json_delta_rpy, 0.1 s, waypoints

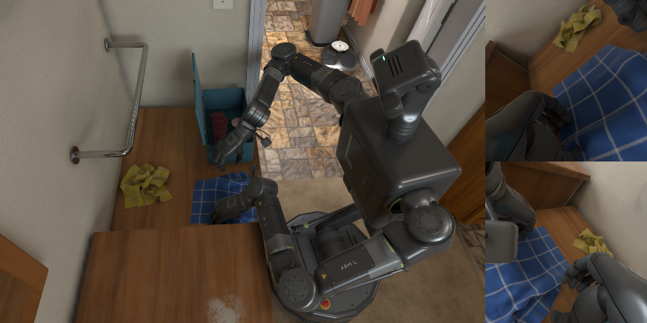R 421 -236 95, -1 0 -100, 96 26 -1, 42, tips 15 18 125, 21 75 125, 4 76 125, -12 76 121, -27 78 109. L 460 -71 15, 1 3 -100, -99 17 0, 42, tips 15 -18 124, 21 -75 125, 4 -76 125, -13 -75 122, -28 -77 109. Base. Camera 551 433 1021, -15 -58 -80, -98 21 3

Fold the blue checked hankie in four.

{"right": {"position": {"x": -0.6, "y": 0.2, "z": -0.2}, "rotation": {"roll": -0.1, "pitch": -0.1, "yaw": 0.2}, "thumb": {"thumb_x": 0.2, "thumb_y": 0.0, "thumb_z": 0.0}, "index": {"index_x": 0.0, "index_y": 0.2, "index_z": 0.0}, "middle": {"middle_x": 0.0, "middle_y": 0.2, "middle_z": 0.0}, "ring": {"ring_x": 0.0, "ring_y": 0.1, "ring_z": 0.0}, "little": {"little_x": 0.1, "little_y": -0.7, "little_z": 0.1}}, "left": {"position": {"x": -2.0, "y": 0.4, "z": -4.0}, "rotation": {"roll": -0.1, "pitch": 0.0, "yaw": -0.2}, "thumb": {"thumb_x": -0.3, "thumb_y": 0.5, "thumb_z": 0.0}, "index": {"index_x": 0.0, "index_y": -0.1, "index_z": 0.0}, "middle": {"middle_x": 0.0, "middle_y": -0.3, "middle_z": 0.0}, "ring": {"ring_x": 0.0, "ring_y": -0.1, "ring_z": 0.0}, "little": {"little_x": 0.0, "little_y": -0.2, "little_z": 0.0}}, "base": {"forward": 0.1, "left": 0.4, "turn_left": 0.0}}
